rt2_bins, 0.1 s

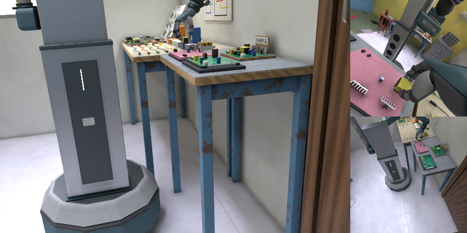R 100 -494 888, -12 0 -99, 3 100 0, 28, tips 15 25 124, 24 67 125, 7 68 125. Base. Camera -1407 -76 993, 93 -21 -31, -24 -97 -6

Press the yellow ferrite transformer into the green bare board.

0 128 128 130 128 128 128 220 128 128 128 128 128 128 128 128 128 128 128 128
